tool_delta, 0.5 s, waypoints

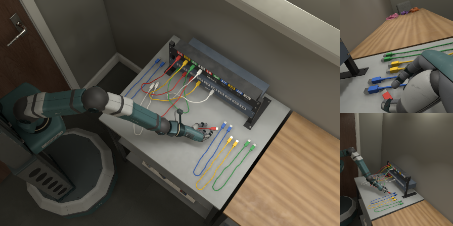R 158 1641 606, 67 53 53, 62 -1 -78, 14, tips 15 26 124, 15 67 125, 6 43 74. Base. Camera 2480, -1 92 38, 100 1 0

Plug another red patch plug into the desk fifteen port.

R490510529501499500501t500499500i500501500m500500500 B500500500
